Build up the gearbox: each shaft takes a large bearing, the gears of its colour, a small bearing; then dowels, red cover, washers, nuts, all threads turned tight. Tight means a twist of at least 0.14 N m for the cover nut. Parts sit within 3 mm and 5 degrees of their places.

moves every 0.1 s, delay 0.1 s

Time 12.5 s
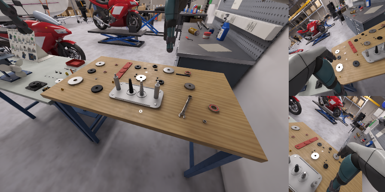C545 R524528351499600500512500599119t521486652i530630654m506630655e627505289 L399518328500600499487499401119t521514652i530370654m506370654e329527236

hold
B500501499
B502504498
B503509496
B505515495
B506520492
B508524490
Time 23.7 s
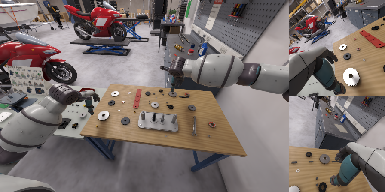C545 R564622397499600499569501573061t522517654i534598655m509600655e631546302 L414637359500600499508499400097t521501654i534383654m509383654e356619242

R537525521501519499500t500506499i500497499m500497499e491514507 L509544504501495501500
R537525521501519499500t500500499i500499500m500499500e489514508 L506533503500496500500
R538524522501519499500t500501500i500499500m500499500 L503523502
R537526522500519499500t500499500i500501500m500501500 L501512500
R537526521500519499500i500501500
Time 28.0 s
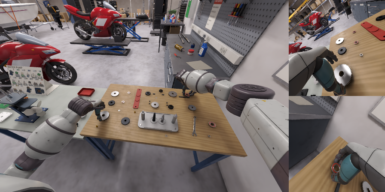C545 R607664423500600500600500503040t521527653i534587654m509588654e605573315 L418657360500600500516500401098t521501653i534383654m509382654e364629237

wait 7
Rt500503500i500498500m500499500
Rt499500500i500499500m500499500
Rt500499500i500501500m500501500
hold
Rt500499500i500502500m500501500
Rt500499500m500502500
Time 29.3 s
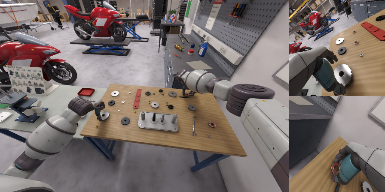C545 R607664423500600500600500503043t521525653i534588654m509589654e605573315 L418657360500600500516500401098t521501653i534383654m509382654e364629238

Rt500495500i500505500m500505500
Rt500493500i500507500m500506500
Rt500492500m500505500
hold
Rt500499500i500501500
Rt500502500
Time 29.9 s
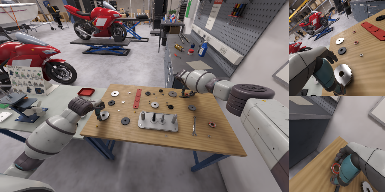C545 R607664423500600500600500503058t521517653i534595654m509596654e605573315 L418657360500600500516500401098t521501653i534383654m509382654e364629238

R500496500
R500489500e503491501
R500483500t500501500
R500480500
R500487499
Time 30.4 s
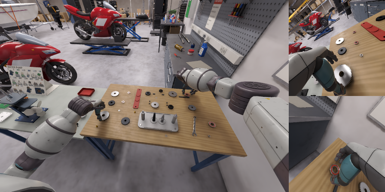C545 R607660423500600501600500503056t521519653i534596654m509596654e606570315 L418657361500600500516500401098t521501653i534383654m509382654e364629238

R501493500
hold
R500500500
hold
hold
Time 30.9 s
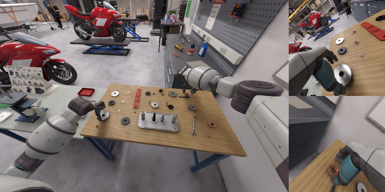C545 R607657423500600500600500503056t521519653i534596654m509596654e608568315 L418657360500600500516500401098t521501653i534383654m509382654e364629237

hold
R500493500
R500488500
R501489500
R501499499
R501507499
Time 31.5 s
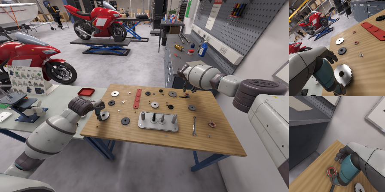C545 R607653423500600501600500503056t521519653i534596654m509596654e609567315 L418657360500600500516500401098t521501653i534383654m509382654e364629238

R501510500
R500508500
hold
hold
hold
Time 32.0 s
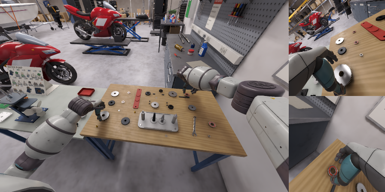C545 R607657423500600500600500503056t521519653i534596654m509596654e608568315 L418657360500600500516500401098t521501653i534383654m509382654e364629237

hold
R500504500
R499508500
R498511500
R498510500
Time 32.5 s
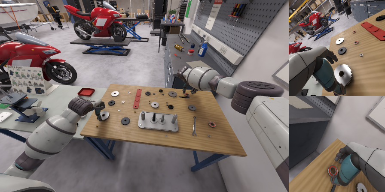C545 R607658423500600500600500503056t521519653i534596654m509596654e608569315 L418657360500600500516500401098t521501653i534383654m509382654e364629238

R500510500
R500511500
R500511500e495503503
R500510500
R501506500
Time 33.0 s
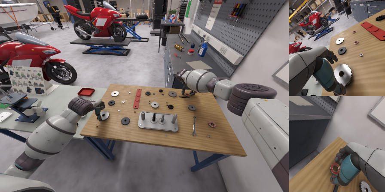C545 R607663423500600500600500503056t521519653i534596654m509596654e606572315 L418657360500600500516500401098t521501653i534383654m509382654e364629238

hold
hold
Rt500502500i500499500m500498500
Rt500505500i500495500m500495500
hold
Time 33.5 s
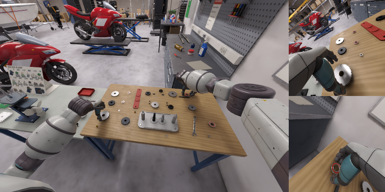C545 R607665423500600500600500503055t522519653i534595654m509595654e605572316 L418657360500600500516500401098t521501653i534383654m509382654e364629238

Rt500505500i500495500m500495500
Rt500505500i500496500m500495500
Rt500505500i500496500m500495500
Rt500505500i500496500m500495500
Rt500506500i500496500m500495500
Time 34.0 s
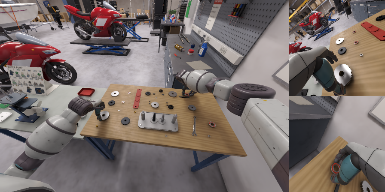C545 R607664423499600500600501503044t521523654i534587654m509587654e606572315 L418657360500600500516500401098t521501653i534383654m509382654e364629238

Rt500506500i500496500m500499500
Rt500503499i500501500
Rt500506499i500499500m500498499
Rt500510498i500497499m500496498
Rm500496499
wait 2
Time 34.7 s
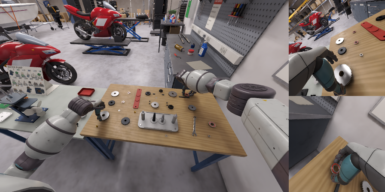C545 R607664423499600500600501503040t521524653i534585654m509585654e606572315 L418657360500600500516500401098t521501653i534383654m509382654e364629238

R498492498t501509499
R493483494
R481475485500493499500
R470475475499486500500
R461480467499481500500e536481482
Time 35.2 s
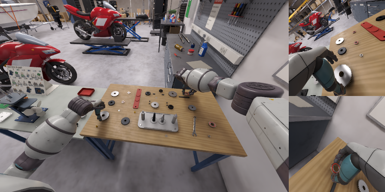C545 R604659420500600501600500506040t522525653i534586654m509585655e610569313 L418657360500600500516500401098t521501653i534383654m509382654e364629237

R458483465499480500500e532482483
R456488463499479501500e527486484
R456488464499479501500e523489485
R456487465499479501500e518489487
R456487464499479501500e514490490
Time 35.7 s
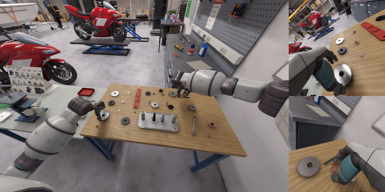C545 R583650403501600501592499539040t522525653i534586654m509585655e626561305 L418657360500600500516500401098t521501653i534383654m509382654e364629237

R456487464499480501500e512490491
R456487464499480501500e510491493
R456488464498479501500e508492495
R456487464498479500500e506492496
R456487464499479500500e503492498
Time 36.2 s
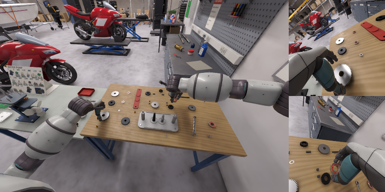C545 R562644385501600501572499569040t522525653i534586654m509585655e632556301 L418657360500600500516500401098t521501653i534383654m509382654e364629237

R456486464499479501500e502492499
R456488464499479501500e500493501
R456486465499480501500e498493503
R456486465499479501500e495494504
R456488464499479501500e494494506
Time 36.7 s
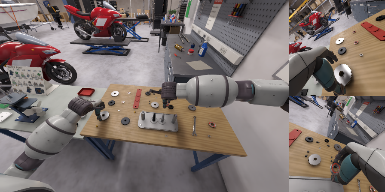C545 R540637367501600501544499590040t522525653i534586654m509585655e632552301 L418657360500600500516500401098t521501653i534383654m509382654e364629238

R458490466499481500500e492494508
R462493470499483500500e490495509
R472499478499488500500
R483506486499493501500
hold
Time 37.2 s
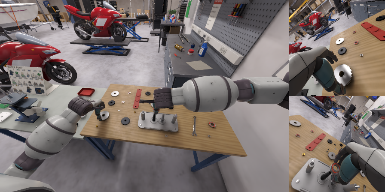C545 R521633352501600500514499599040t522525653i534586654m509585655e628550305 L418657360500600500516500401098t521501653i534383654m509382654e364629238

R499503499
hold
R500500500
hold
R500500500
R500503499
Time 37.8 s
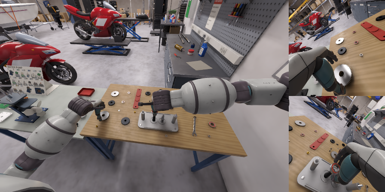C545 R519634350500600500512500599040t522525653i534586654m509585655e627552305 L418657360500600500516500401098t521501653i534383654m509382654e364629238

R501510499
R501521499
R500530500e496516501
R500533499e495517502
R500532500e495517501
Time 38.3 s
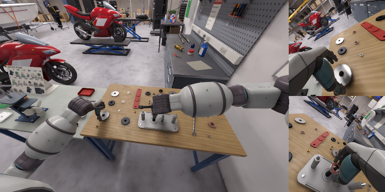C545 R519642350500600499512501599040t522525653i534586654m509585655e626556305 L418657360500600500516500401098t521501653i534383654m509382654e364629238

R500533500t501507499i499496499m500495498e496520500
R500527500e496516499
R500519499e497511499
R500509500
R500507500
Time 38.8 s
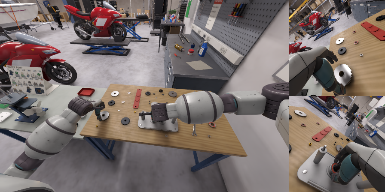C545 R519656350500600499512501599040t522525653i534585654m510585654e624564305 L418657360500600500516500401098t521501653i534383654m509382654e364629237

R500508500
R500508500
R500506500
hold
hold
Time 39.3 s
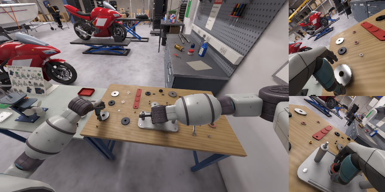C545 R519660350500600500512500599040t522525653i534585654m509585654e624566305 L418657360500600500516500401098t521501653i534383654m509382654e364629238

Rt500506499i500497500m500497500
Rt500502500i500499500m500499500
Rt500499500i500501500m500500499
Rm500501500
Rt500499500i500501500m500501500
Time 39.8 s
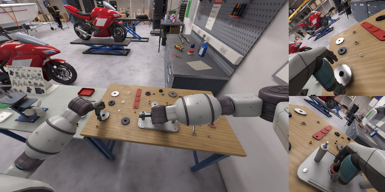C545 R519660350500600500512500599041t522524653i534586654m510585654e624566305 L418657360500600500516500401098t521501653i534383654m509382654e364629238

Rt500498500i500501500m500501500
R500501500t500497500i500503500m500503500
Rt500495500i500508500m500510500
Rt500497500m500511501
Rt499500500m500510501
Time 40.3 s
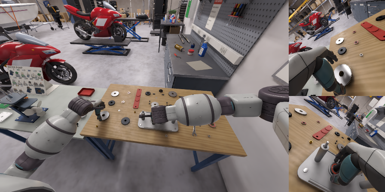C545 R519660350500600500512500599052t522520653i534592654m509592654e624567305 L418657360500600500516500401098t521501653i534383654m509382654e364629238

Ri500502500m500502500
Rm500498500
hold
hold
R500487500t500499500i500501500m500501500
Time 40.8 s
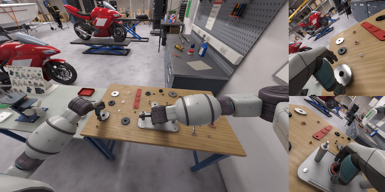C545 R519660350500600500512500599054t521520653i534595654m509595654e624567305 L418657360500600500516500401098t521501653i534383654m509382654e364629238

R500473500e503483502
R500456500e505472502
R501448500e507468500
R507443500500501500500e512466495
R516446499500502500500e518467489
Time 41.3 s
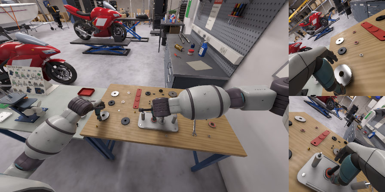C545 R519642350500600500512500599056t521520653i534596654m510596654e626558305 L418657360500600500516500401098t521501653i534383654m509382654e364629238

R534462497500503499500e529475477
R549479496500504499500e539484465
R559495495499505500500e544492456
R561502495499504500500e543496452
R561507496500504500500e539499450
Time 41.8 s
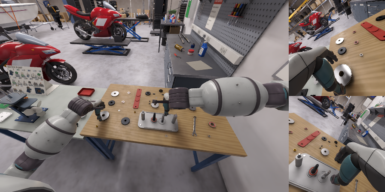C545 R540629348500600500518500598056t521520653i534596654m510596654e641547292 L418657360500600500516500401098t521501653i534383654m509382654e364629237

R559511495500504500500e535501450
R558515494500504500500e531503451
R558517495500504500500e528504451
R558516496500504500500e524504452
R558517496500505500500e521503453
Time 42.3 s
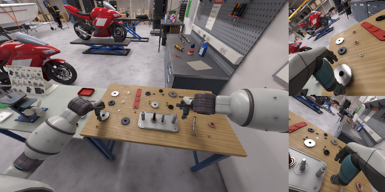C545 R569635346500600500525500597056t521520653i534596654m510596654e659547267 L418657360500600500516500401098t521501653i534383654m509382654e364629237

R558518495500505500500e518503454
R558517495500504499500e516502455
R558516495500504499500e514502457
R558517495500504500500e511502460
R558517495500505500500e510501461
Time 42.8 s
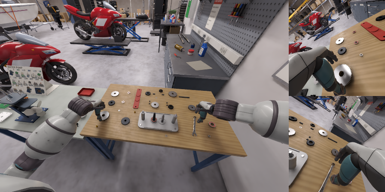C545 R598644343500600500532500595056t521520653i534596654m510596654e668549244 L418657360500600500516500401098t521501653i534383654m509382654e364629237

R557516496500504500500e507500466
R554517496500504500500e505501471
R549519496500504500500e504502476
R535518497e502502486
R521516499
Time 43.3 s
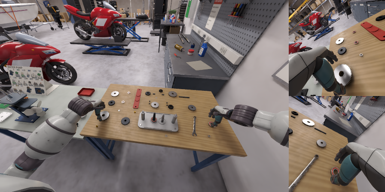C545 R625653342500600499538501592056t521520653i534596654m509596654e671549229 L418657360500600500516500401098t521501653i534383654m509382654e364629238

R507510500
R502504500
hold
hold
R500504500
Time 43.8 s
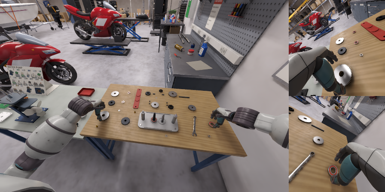C545 R628656341500600500539500592056t521520653i534596654m509596654e671550227 L418657360500600500516500401098t521501653i534383654m509382654e364629238

R500508500
R500511500
R501510500501501500500
R501510500
R501511500
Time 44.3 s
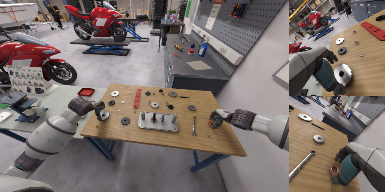C545 R628660341500600500539500592056t521520653i534596654m509596654e671551228 L418657360500600500516500401098t521501653i534383654m509382654e364629237

R500511500
R500511500
hold
hold
R500502500
hold
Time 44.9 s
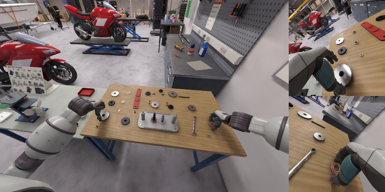C545 R629664341500600500540500592056t521520653i534596654m509596654e671552230 L418657360500600500516500401098t521501653i534383654m509382654e364629238

hold
Rt501504500i500497500m500497500
Rt501505500i500495500m500495500
hold
Rt501505500i500495500m500495500
Rt500505500i500496500m500495500
Rt500505500i500496500m500495500
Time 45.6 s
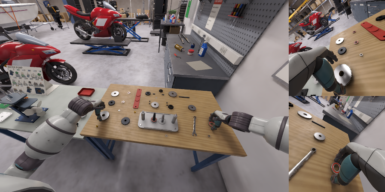C545 R628664341500600500539500592049t521521653i534590654m509591654e671552231 L418657360500600500516500401098t521501653i534383654m509382654e364629238

Rt500506500i500496500m500495500
Rt501506500i500496500m500495500
Rt501507499i500496500m500495500
Rt501503499i500496500m499500500
Rt501504499i499500500m500499499
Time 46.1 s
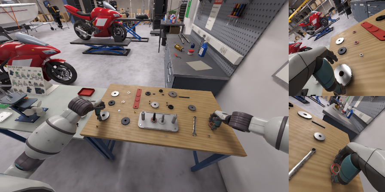C545 R628664341500600500539500592041t521523653i534583655m509584655e671552231 L418657360500600500516500401098t521501653i534383654m509382654e364629238

Rt501508499i499499500m500497499
Rt501511499i499498499m500496499
hold
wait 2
R498493501
R493483501
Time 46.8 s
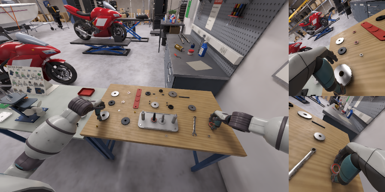C545 R628664341500600500539500592040t521524653i533584654m509584654e671552231 L418657360500600500516500401098t521501653i534383654m509382654e364629238

R480473502500498499500
R467469502500497499500e499493508
R455471503500496500500e498493516
R450474505500495500500e496495522
R447478505499495500500e495497527
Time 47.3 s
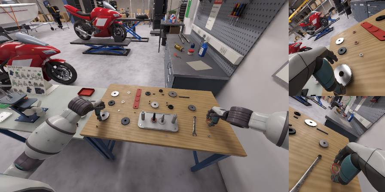C545 R617652342500600501536499593039t521525653i533584654m509585655e671550232 L418657360500600500516500401098t521501653i534383654m509382654e364629238

R447477505500495500500t500508499m500495499e493497530
R447479504500495500500e492497533
R447477504500495500500e491496534
R447477504499495500500e488495538
R447476504499495500500e486494539
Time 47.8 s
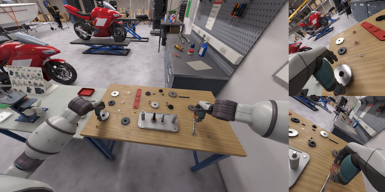C545 R591641344501600501528499596039t521525653i533584654m509584655e667548247 L418657360500600500516500401098t521501653i534383654m509383654e364629238

R447478504499496500500e485493541
R446481504500496501500e481495543
R446484505500495500500e478496545
R444487505500495500500e475497547
R443493504499495500500e470499549
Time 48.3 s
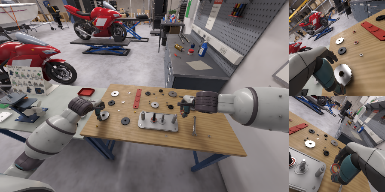C545 R564631346500600501521499598039t521525653i533584654m509584655e658546268 L418657360500600500516500401098t521501653i534383654m509382654e364629238

R444498504500495500500e467502548
R450505505500496500500t499508499e468505543
R458512503500496501500e470509535
R473516502
R487515501
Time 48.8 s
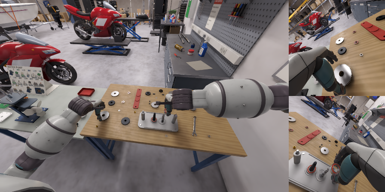C545 R538631348500600500513500599039t520525653i533584654m509584655e643547290 L418657360500600500516500401098t521501653i534383654m509382654e365629237

R497511500
hold
hold
hold
hold
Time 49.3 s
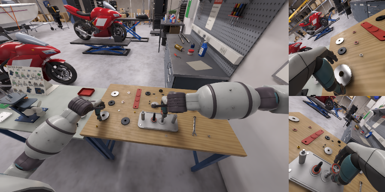C545 R535636348500600500512500599039t520525653i533584654m509584655e640551293 L418657360500600500516500401098t521501653i534383654m509382654e364629238

R500502500
R500505499
R500515499
R500524500e496512503
R500530500e495515503
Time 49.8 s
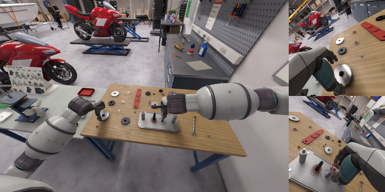C545 R535638348500600500512500599039t520525653i533584654m509584655e640552293 L418657360500600500516500401098t521501653i534383654m509382654e364629238

R500530501e495516503
R500530500e495517502
R500529499e495517502
R500521500e496513500
R500513500
